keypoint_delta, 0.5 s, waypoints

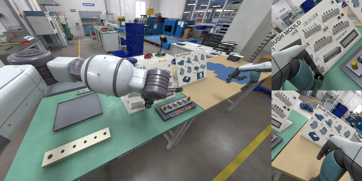R 653 340 482, -1 100 0, -34 0 94, 41, tips 21 16 154, 21 100 155, 9 54 93. L 66 399 366, 0 100 0, 20 0 -98, 8, tips 21 -38 153, 24 -78 155, 9 -55 79. Base. Head 5 39. Camera 1376, 0 63 77, 100 0 0

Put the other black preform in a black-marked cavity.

R500502500498499504501499496t500500500i500500500m500500500 L641508532497500508503500493t501490497i501509498m500500500 B500500500
